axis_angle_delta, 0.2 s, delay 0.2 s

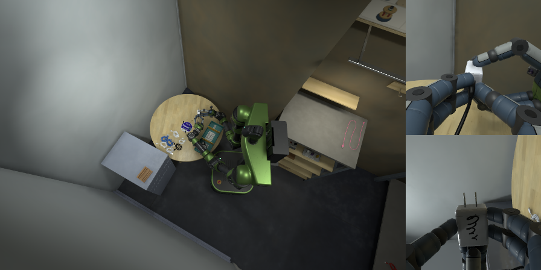R 413 -463 223, 100 2 0, 0 0 -100, 29, tips 0 -24 145, 12 22 146, -12 21 146. L 419 -417 227, 10 -99 -7, -99 -10 0, 0, tips 0 8 145, 12 -8 146, -12 -8 146. Base. Camera 333 453 1984, 2 -36 -93, -100 -7 1

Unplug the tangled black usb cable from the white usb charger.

right position: 0.0 0.0 0.0; gripper: 1.4; thumb: 0.0 2.4 -0.9; index: 0.0 -2.1 -0.8; middle: 0.0 -2.2 -0.9
left position: 0.0 0.8 0.0; thumb: 0.0 -1.8 -1.0; index: 0.0 1.4 -0.6; middle: 0.0 1.6 -0.7
base: 0.0 0.0 0.0
